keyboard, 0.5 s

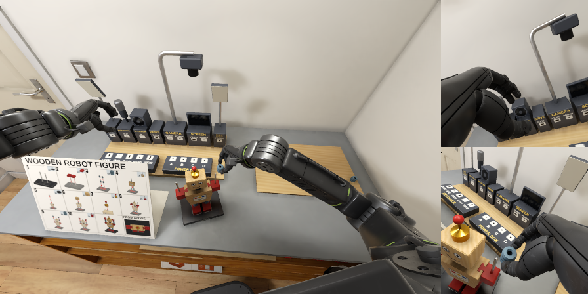R 4 463 328, -41 90 -11, -26 0 96, 8, tips 13 25 105, 13 54 106, 5 37 57, -8 35 51, -18 34 46. L -309 328 393, 25 86 44, 20 40 -89, 35, tips 13 -15 104, 20 -63 105, 5 -63 106, -8 -33 55, -18 -33 50. Base. Head -12 48. Camera 1542, 0 74 67, 100 0 0

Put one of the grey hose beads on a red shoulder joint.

R> a13 f15 s1 k1 j1 x8
